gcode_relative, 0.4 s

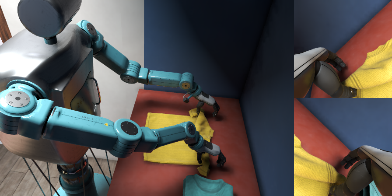R 636 11 36, 11 0 -99, 99 0 11, 60, tips 15 9 124, 21 84 126, 4 84 126. L 636 312 39, 11 0 -99, -99 0 -11, 60, tips 15 -10 125, 21 -84 125, 4 -84 126. Base. Camera 459 -643 886, -11 77 -63, 99 15 1

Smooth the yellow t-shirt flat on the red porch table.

T1 G91 G1 X-27.4 Y-1.5 Z52.2 A0.3 B1.5 C0.0 S61.6
T1 M100 (index) 0.0 1.0 0.0
T1 M100 (middle) 0.0 1.0 0.0
T2 G91 G1 X-27.6 Y1.9 Z51.7 A-0.1 B1.4 C0.0 S61.9
